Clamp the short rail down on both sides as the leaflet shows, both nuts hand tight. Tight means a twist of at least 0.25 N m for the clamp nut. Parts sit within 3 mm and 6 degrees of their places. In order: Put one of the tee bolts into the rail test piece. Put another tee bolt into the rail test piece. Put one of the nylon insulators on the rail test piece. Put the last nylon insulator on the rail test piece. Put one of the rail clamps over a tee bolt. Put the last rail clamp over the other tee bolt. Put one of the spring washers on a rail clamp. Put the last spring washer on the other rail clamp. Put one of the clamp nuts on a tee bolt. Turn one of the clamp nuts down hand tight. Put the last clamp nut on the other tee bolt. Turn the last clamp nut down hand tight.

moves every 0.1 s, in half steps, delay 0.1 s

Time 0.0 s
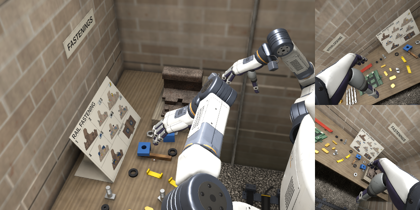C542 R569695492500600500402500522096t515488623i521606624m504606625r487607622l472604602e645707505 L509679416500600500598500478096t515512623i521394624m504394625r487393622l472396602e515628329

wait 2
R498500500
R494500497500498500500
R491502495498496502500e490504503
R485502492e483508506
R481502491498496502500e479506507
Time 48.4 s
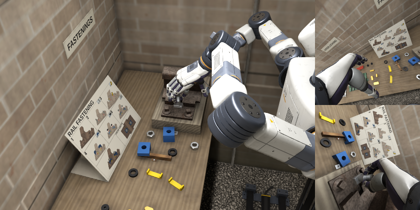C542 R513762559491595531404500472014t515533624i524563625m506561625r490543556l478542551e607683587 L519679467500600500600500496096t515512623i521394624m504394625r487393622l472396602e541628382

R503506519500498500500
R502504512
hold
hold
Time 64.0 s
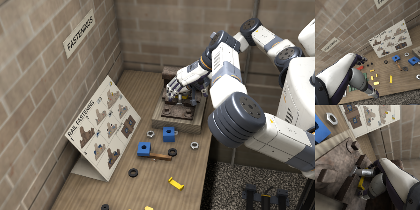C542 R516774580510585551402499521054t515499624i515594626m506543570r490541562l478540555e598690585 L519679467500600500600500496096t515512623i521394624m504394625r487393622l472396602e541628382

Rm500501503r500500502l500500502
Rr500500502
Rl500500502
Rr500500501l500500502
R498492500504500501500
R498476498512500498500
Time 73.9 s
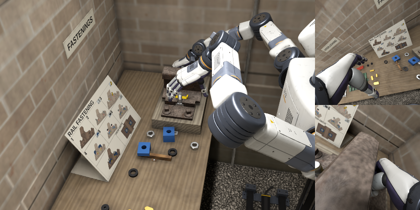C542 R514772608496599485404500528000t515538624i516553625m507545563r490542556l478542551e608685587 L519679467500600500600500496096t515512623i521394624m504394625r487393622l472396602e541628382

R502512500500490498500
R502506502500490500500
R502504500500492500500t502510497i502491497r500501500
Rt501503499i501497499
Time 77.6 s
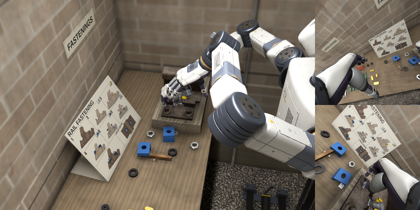C542 R501765545500599511400500504008t515530624i515563625m506544574r490540566l478539560e594691584 L519679467500600500600500496096t515512623i521394624m504394625r487393622l472396602e541628382

R492572454506496501500
R495552467504498501500
R497536479502498500500
R498520488502498500500
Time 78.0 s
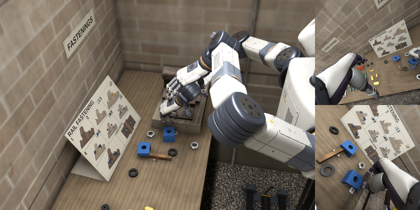C542 R500778536500599514400500502008t515530624i515563625m506544574r490540566l478539560e586702578 L519679467500600500600500496096t515512623i521394624m504394625r487393622l472396602e541628382

R499512496
R500506498
R500504498
hold
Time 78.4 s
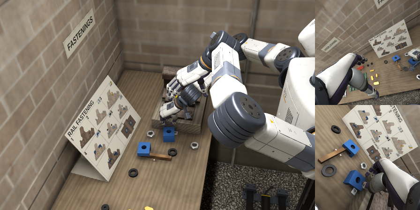C542 R499781535500599515400500501008t515530624i515563625m506544574r490540566l478539560e584704577 L519679467500600500600500496096t515512623i521394624m504394625r487393622l472396602e541628382

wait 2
Rt500499501i500502501m500500501
Rt499490502i500513502m499501509
Rt499476503i503527502m498514535
Rt500466499i506532499m497543547
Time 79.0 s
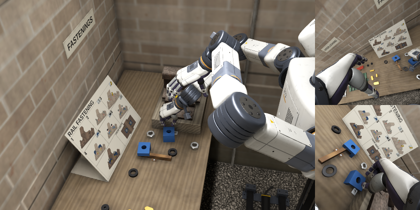C542 R499781534500599515400500501019t514524626i515572627m506544581r490540566l478539560e584704577 L519679467500600500600500496096t515512623i521394624m504394625r487393622l472396602e541628382

Rt501469496i507525497m499557536
Ri506516497m502541514
Ri503508498m503522501
Rm502510499
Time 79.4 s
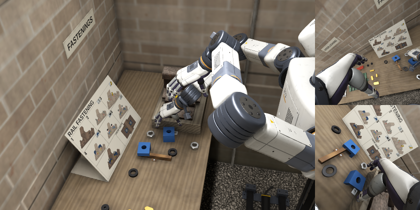C542 R499781534500599515400500501096t515489623i523604625m505599626r490540566l478539560e584704577 L519679467500600500600500496096t515512623i521394624m504394625r487393622l472396602e541628382

hold
Rm500502500
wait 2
R500508500t500508501i500496501m500494500
R500516500t500510501i500489501m500487500
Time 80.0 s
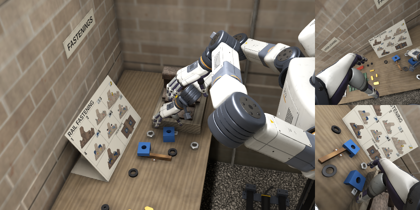C542 R499781534500599515400500501096t515488623i524606624m506606625r490540566l478539560e584704577 L519679467500600500600500496096t515512623i521394624m504394625r487393622l472396602e541628382

R500522500t500509501i500487501m500487500
R500522502t500507500i500496499m500495500
R500522502t500505500i500497499m500497500
R502522500t500508501i500498500m500496500r500500499l501500499
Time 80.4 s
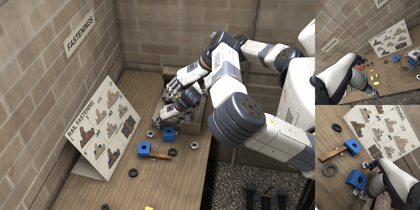C542 R499785534500599515400500501079t515499624i523593625m506593625r490540566l478539560e584706576 L519679467500600500600500496096t515512623i521394624m504394625r487393622l472396602e541628382

R500522500t500501500m500498500r500499500l501500500
R500520500r500499500
R500520500r500500501
R500522500t500506500i500494500m500494500
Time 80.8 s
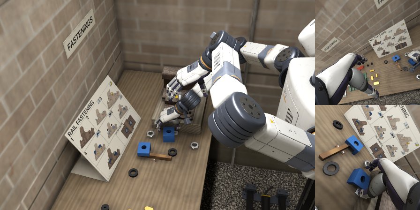C542 R499789534500599515400500501073t515503624i523591625m506591625r490540566l479539559e583708575 L519679467500600500600500496096t515512623i521394624m504394625r487393622l472396602e541628382

R500520500t500513500i500488500m500488500
R500516500t500513500i500488500m500488500
R500510500t500506500i500493500
Rt500507500i500497500r500500499l500500499
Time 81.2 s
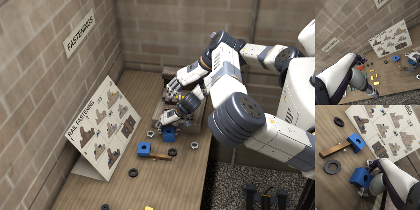C542 R499793535500599515400500501053t515513624i523581625m506581625r490540567l479539560e583710574 L519679467500600500600500496096t515512623i521394624m504394625r487393622l472396602e541628382

Rt501521497i499492499m500492498r500500497l500500498
Rt502534492i499485498m500486496l501500497
Rr500500497
Rt504535490i499480496m499482495r500500497l501500497
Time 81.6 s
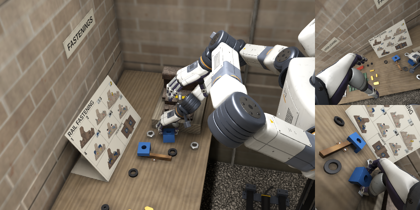C542 R499794535500599515400500501050t515515624i523580625m506580625r490540564l479539558e583710574 L519679467500600500600500496096t515512623i521394624m504394625r487393622l472396602e541628382

Rt504534491i498479496r500500497
Rr500500497l500500498
Rt504532491i498480496m500484496r500500497l500500498
Rt504531492i498482497m500486497l500501498
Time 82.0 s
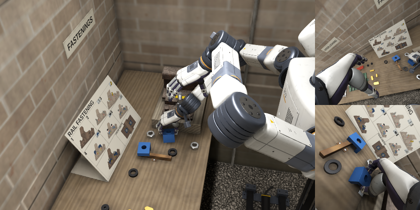C542 R499794534500599515400500501048t514516624i524580626m506578624r490540561l479539555e583710574 L519679467500600500600500496096t515512623i521394624m504394625r487393622l472396602e541628382

Rt504528493i498483497m500487497r500501497l500501498
R500490500t504526494i498484497m500488497e497488504
R500470500m500488498l500501499
R499438504t503525495r500501499
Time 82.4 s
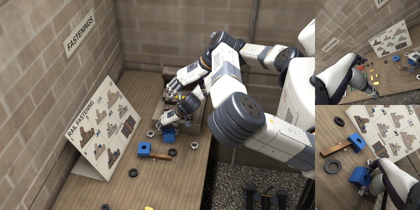C542 R500793535500599515400500501049t516516624i524581626m506578625r490540557l479540552e583710574 L519679467500600500600500496096t515512623i521394624m504394625r487393622l472396602e541628382

R501404506500502500500m500489498l500501499
R506380515502504500500
R511376526502504500500t501524495i499485498r499501499l500501499
R517386539504506501500m499491498
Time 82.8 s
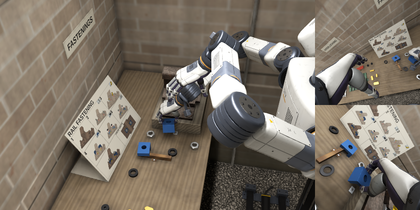C542 R500777536500599516400500502049t517515625i523580625m507577625r490541557l478541551e585702578 L519679467500600500600500496096t515512623i521394624m504394625r487393622l472396602e541628382

R521402551506508501500r499502499
R525420564506510499500t501525495m500490497
R530440575506512499500
R533464581508514499500
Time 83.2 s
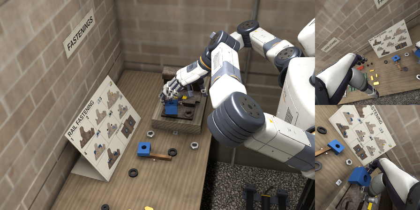C542 R504757547501598519400500508049t516515624i524581626m506577625r490543556l478542550e594691584 L519679467500600500600500496096t515512623i521394624m504394625r487393622l472396602e541628382

R534486586510516499500
R530504577508514499500
R524512560506510499500
R517512541504506499500
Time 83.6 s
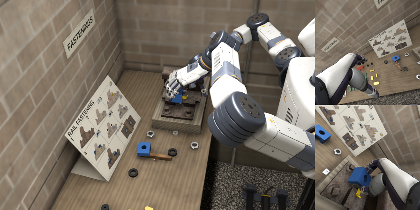C542 R511754564504597525402500518049t516515625i524580626m507577625r489543556l478542550e604685586 L519679467500600500600500496096t515512623i521394624m504394625r487393622l472396602e541628382

R511510526502504498500
R508506515502504498500
R505500507
R502498502
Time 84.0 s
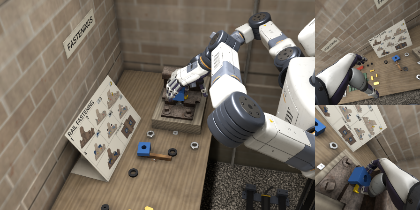C542 R514757570506596527402500521049t516515625i524580626m507577625r489543556l478542550e607684587 L519679467500600500600500496096t515512623i521394624m504394625r487393622l472396602e541628382

hold
R500496500
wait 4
R503494496
hold
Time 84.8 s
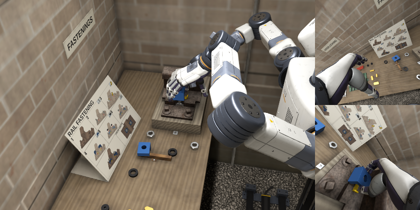C542 R514757571506596527402500522049t516515625i524580626m507577625r489543556l478542550e607684587 L519679467500600500600500496096t515512623i521394624m504394625r487393622l472396602e541628382

hold
hold
R502500498510502501500
R502506498520502503500
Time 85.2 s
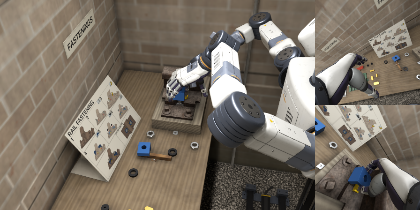C542 R514757571506596528402500522049t516515625i524580626m507577625r489543556l478542550e607684587 L519679467500600500600500496096t515512623i521394624m504394625r487393622l472396602e541628382

R503510496524502503500
R502512498522502503500
R502512498514502502500
R502516498
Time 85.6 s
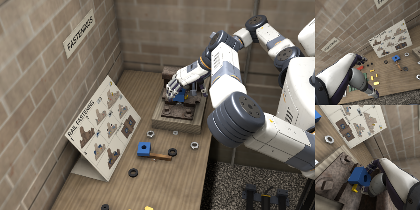C542 R515760571505591542403495523049t516515625i524580626m507577625r489543556l478542550e604687586 L519679467500600500600500496096t515512623i521394624m504394625r487393622l472396602e541628382

R502522498
R502526498e488506496
R500524498e490502499
R500520498
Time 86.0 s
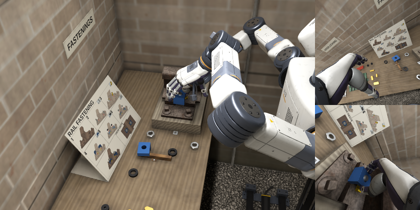C542 R515765571505590543403495523049t516515625i524580626m507577625r489543556l478542550e602689586 L519679467500600500600500496096t515512623i521394624m504394625r487393622l472396602e541628382

R500518498
R502516498
R502512498
R502510500t501519497i499488499m499492498
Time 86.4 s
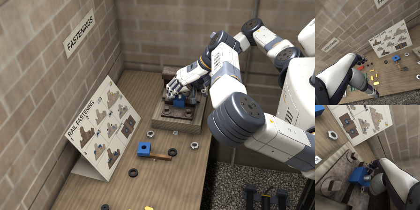C542 R515770571505590543403495523049t516515625i524580626m507577625r489543556l478542550e600690585 L519679467500600500600500496096t515512623i521394624m504394625r487393622l472396602e541628382

R500504500t500507500i500496500m500497500
Rt500499500i500501500m500501500
Rt500497500i500503500m500504500
Rt500495500i500505500m500506500
